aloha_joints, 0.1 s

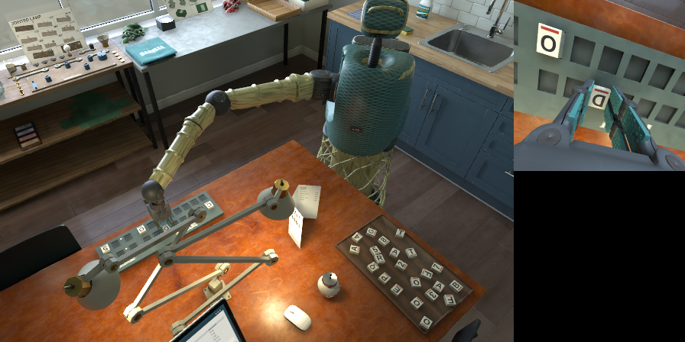R joints 100 47 53 50 -65 -73 -63, 904 -645 42, 0 -1 -100, -86 50 0, 29. Torso joints 572. Base. Camera 1584 134 1301, -64 -30 -71, -40 92 -3
[1.746, 0.819, 0.917, 0.867, -1.130, -1.266, -1.102, 0.26, 0.572, 0.000, 0.000, 0.000]

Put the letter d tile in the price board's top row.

[1.743, 0.817, 0.918, 0.861, -1.127, -1.267, -1.107, 0.38, 0.572, 0.000, 0.000, 0.000]
